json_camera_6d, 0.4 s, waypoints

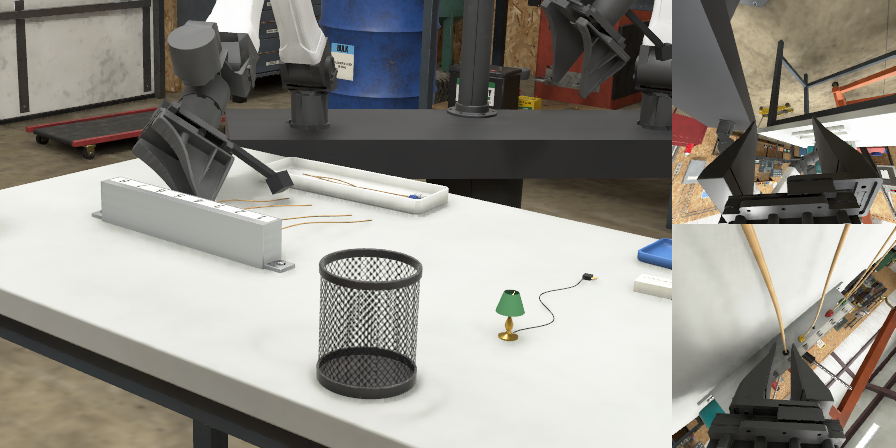R -152 -17 1273, -14 66 -73, 58 -55 -61, 21. L 350 -209 1657, -64 76 12, 33 41 -85, 75. Camera 389, 3 -95 -30
{"right": {"position": [-0.152, -0.017, 1.273], "rotation": [0.804, 0.512, 0.304, 0.578, -0.547, -0.606], "gripper": 0.021}, "left": {"position": [0.350, -0.209, 1.657], "rotation": [0.697, 0.505, 0.508, 0.329, 0.405, -0.853], "gripper": 0.075}}

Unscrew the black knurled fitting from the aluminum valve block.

{"right": {"position": [-0.154, -0.021, 1.269], "rotation": [0.751, 0.556, 0.356, 0.635, -0.458, -0.622], "gripper": 0.003}, "left": {"position": [0.350, -0.209, 1.657], "rotation": [0.698, 0.505, 0.508, 0.329, 0.405, -0.853], "gripper": 0.075}}
